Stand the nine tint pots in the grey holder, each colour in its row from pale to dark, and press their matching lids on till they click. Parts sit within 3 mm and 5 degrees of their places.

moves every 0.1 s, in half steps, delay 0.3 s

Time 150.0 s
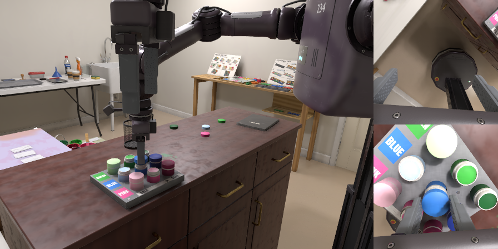C519 R469593436499600500483499599039e519494483 L484526349500600500509500600110e542444302

R502512502
R504514503
hold
R504512503
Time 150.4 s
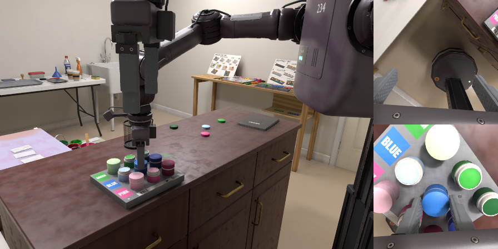C519 R469596435499600500483500599039e518496482 L484525349500600500509500600110e542444302

R504498503
R504484503
R504482503
R504488501
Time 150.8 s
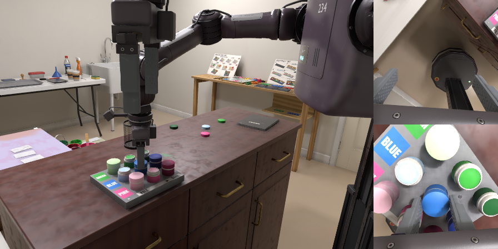C519 R469596436499600500483499599039e518496482 L484526349500600500509500600110e541444302

hold
hold
hold
hold
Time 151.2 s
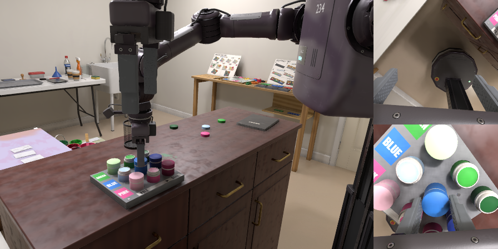C519 R469594436499600500483499599039e519495483 L484526349500600500509500600110e542444302

hold
hold
R504508501
R504516501500502500510
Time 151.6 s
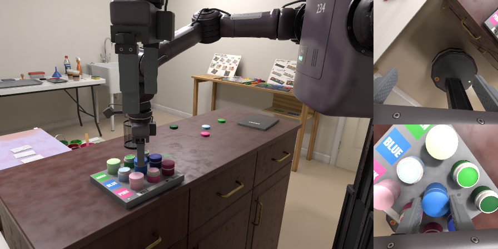C519 R469594436499600500483499599039e519495483 L484526349500600500509500600110e542444302

hold
R502502502
hold
hold
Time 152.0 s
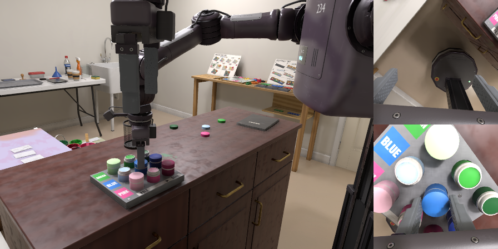C519 R469596436500600501484499599039e518496482 L484526349500600500509500600110e542444302

hold
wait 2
R505468503e500478502
R508442510500500500511
R521448535
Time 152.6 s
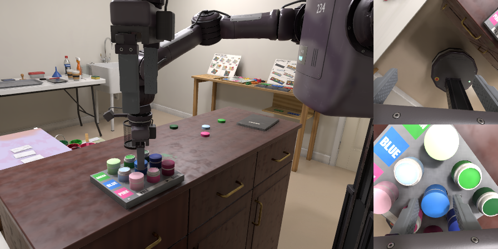C519 R469596436500600500484499599049e518496482 L484526349500600500509500600110e542444302

R539472561
R549492581
R555506593
R558512596e554494576
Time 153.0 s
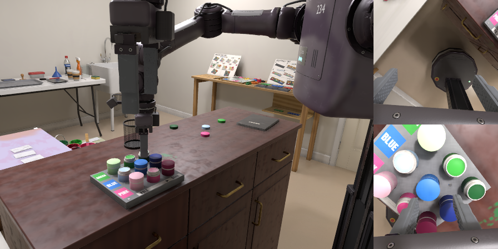C519 R472587441499600501484499599049e520491487 L484526349500600500509500600110e542444302

R558510596
R556508593
R556510593
R556508593
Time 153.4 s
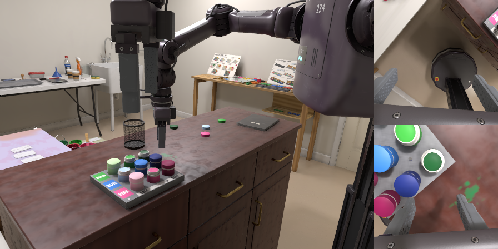C519 R484588461499600500484500599060e531489505 L484525350500600500509500600110e542444302

R556510593
R558510594
R558510596
R556508593
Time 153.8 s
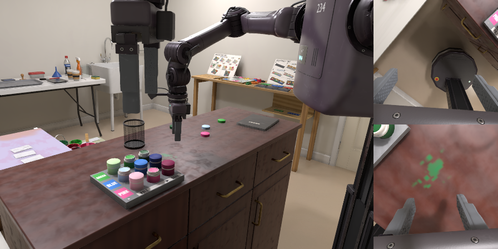C519 R496591482499600500484500599060e548490520 L484526350500600500509500600110e541444302

R556508593
R556508593
R557510591
R555510589
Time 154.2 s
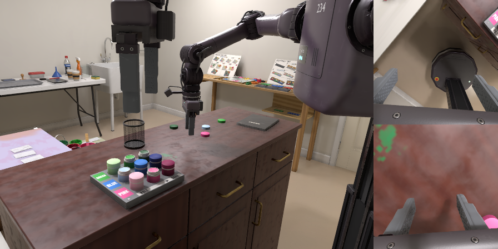C519 R508593503500600500484500599060e568491529 L484526350500600500509500600110e541444302

R551510582500500500500
R540516563
R528522544
R514516521
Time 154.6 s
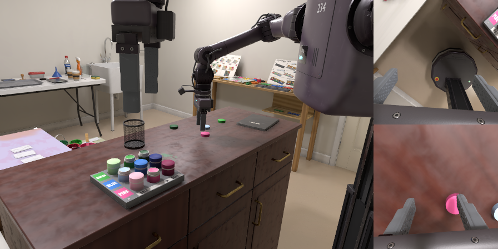C519 R520596524500600500484500599060e585493533 L484525350500600500509500600110e541444302

R503502505
hold
hold
hold
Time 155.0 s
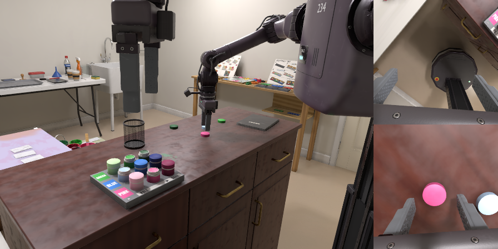C519 R525599532500600499483501599060e590494533 L484526350500600500509500600110e541444302

hold
R503498496
hold
R501498496
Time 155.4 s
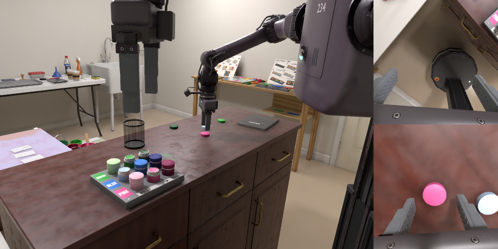C519 R525599532500600500484500599060e591494533 L484526350500600500509500600110e541444302

hold
hold
hold
R505514497
R505530497
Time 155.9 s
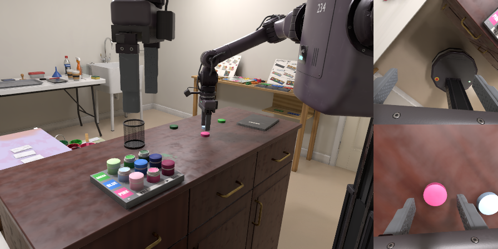C519 R525599532500600500484500599060e591494533 L484526350500600500509500600110e541444302

R503532496
R501524496
R502516498
R502508498500500500460
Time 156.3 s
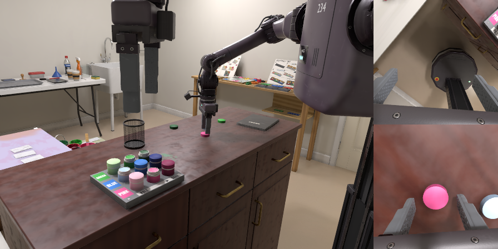C519 R526603532500600500484500599060e589494533 L484526350500600500509500600110e541444302

R502502498500500500460
R500500498500500500460
hold
R502498498500500500460
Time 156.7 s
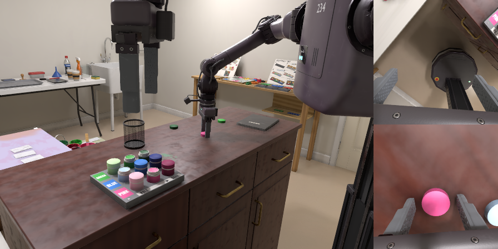C519 R525607532500600500484500599060e587495533 L484526350500600500509500600110e541444302

R502498498500500500490
R502498498502500500490
R500498498502500500490
hold
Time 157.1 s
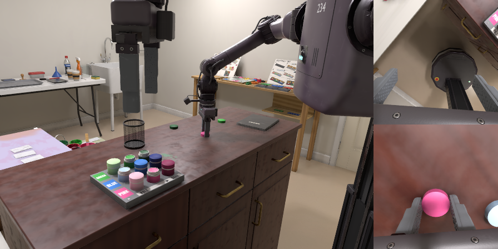C519 R525608532500600499483501599039e586495533 L484526350500600500509500600110e541444302

hold
R502498498
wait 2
R501470494
R497446485
R488450461
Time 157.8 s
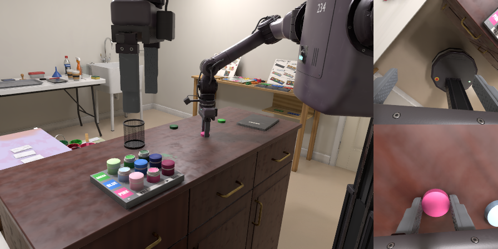C519 R525608532500600500483500599039e586495533 L484526350500600500509500600110e541444302

R476464436
R466476417
R462484408
R460488404498500500500
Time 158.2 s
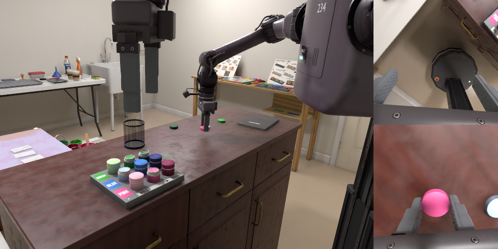C519 R523599526500600500484500599039e589494533 L484525350500600500509500600110e541444302

R462488405e429494488 Le499500504
R464486405e424494484
R462484406e421494478
R462486405e418494471
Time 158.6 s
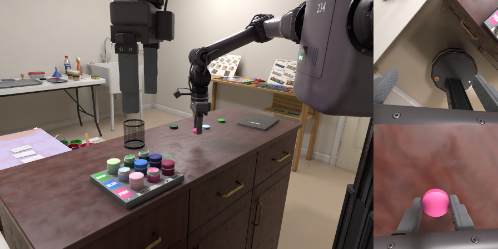C519 R514595506500600500484500599039e578494532 L484526350500600500509500600110e541444302

R462486405e417496467
R462486406e419498459
R462486406e419500455
R462488406e421498447
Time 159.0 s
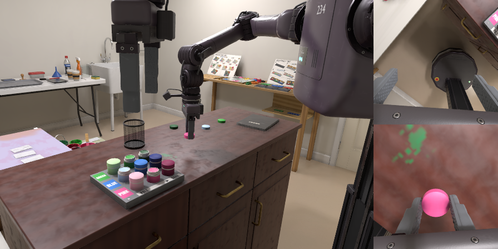C519 R505592485500600500484500599039e561492527 L484525350500600500509500600110e542444302

R462488405
R462486406
R462486406
R462488408
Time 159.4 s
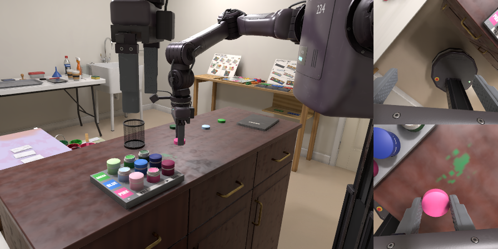C519 R496590465500600500484500599039e543492517 L484526350500600500509500600110e542444302

R464488409e443488421
R465488411e448474416
R467490420e458486418
R474502436
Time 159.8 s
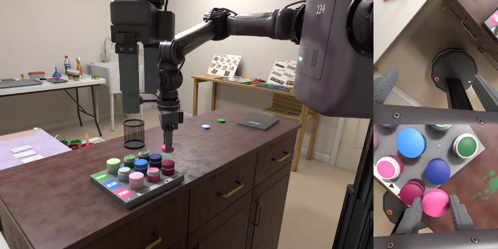C519 R487588444501600500484500599039e529493502 L484526349500600500509500600110e542444302

R483514454
R492510478
R499502496
hold
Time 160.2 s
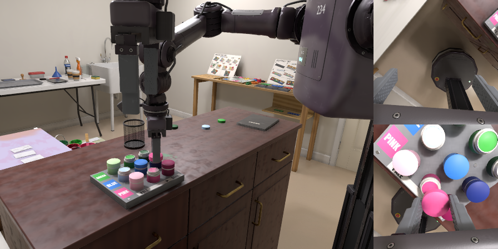C519 R481587427500600500484500599039e520490485 L484526349500600500509500600110e542444302

hold
hold
hold
R503500505
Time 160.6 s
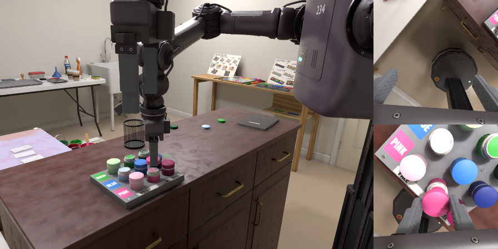C519 R480588425500600500484500599039e518491482 L484526349500600500509500600110e542444302

hold
R503500505
hold
hold
hold
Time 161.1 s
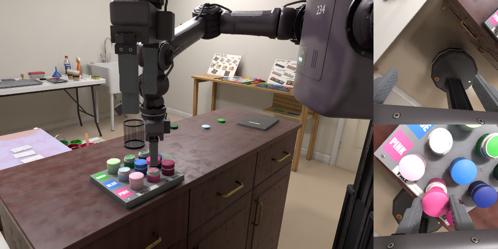C519 R480588425500600500484500599039e518491482 L484526349500600500509500600110e542444302

R502516500
R502532500
R502532502
R500522502500500502500
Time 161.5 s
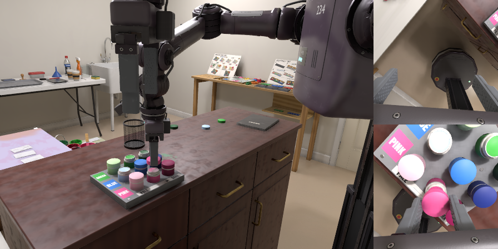C519 R480589426500600500484500599039e518492482 L484526349500600500509500600110e542444302

R502518500
R504516501
R504512501
R504514501
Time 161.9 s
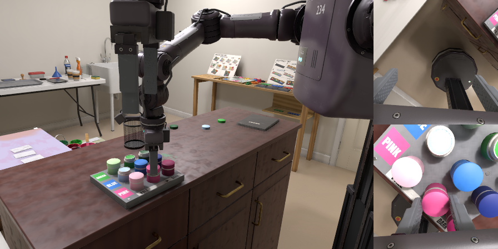C519 R479596426500600500484500599039e518495481 L484526349500600500509500600110e542444302

hold
R504510501
R504496503
R504482501
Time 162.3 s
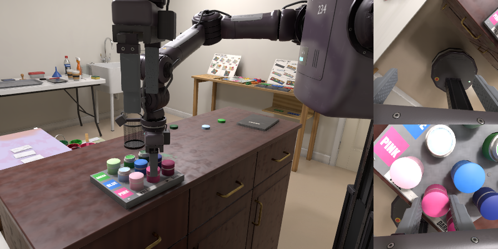C519 R479597426499600500484500599039e518496481 L484525349500600500509500600110e542444302

R502480500e498486498
R504488501
hold
hold
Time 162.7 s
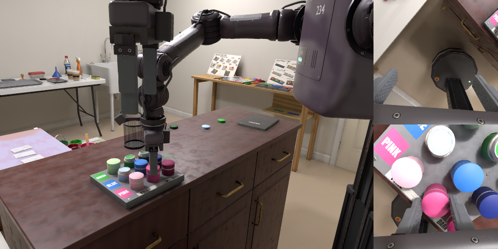C519 R479595425500600500484500599039e518496481 L483526349500600500509500600110e542444302

hold
R502508502
R502516502500500500510
R504512501
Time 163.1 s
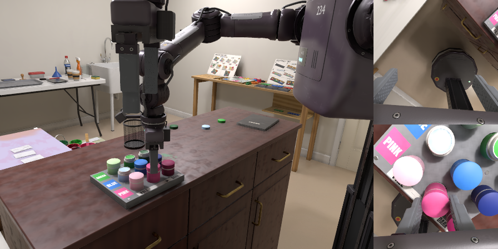C519 R479594426500600500484500599039e518494481 L484526349500600500509500600110e542444302

hold
hold
hold
hold
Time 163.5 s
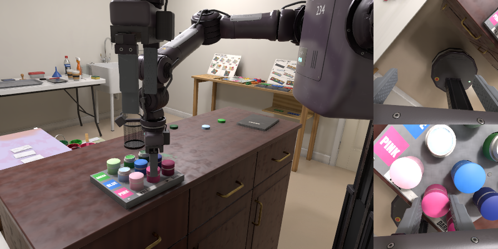C519 R479597425500600500484500599041e518496481 L484526349500600500509500600110e542444302

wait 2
R501470504
R502444511500500500511
R505448534
R510468563
R511488588e528482561
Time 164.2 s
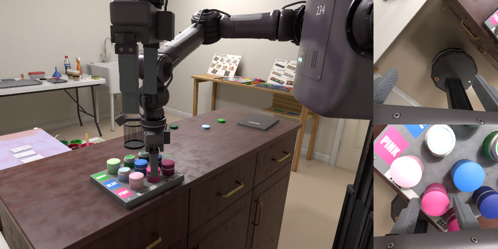C519 R479594426500600500484500599049e518495482 L484526349500600500509500600110e542444302

R510502600
R511510606
R511510606
R509506604
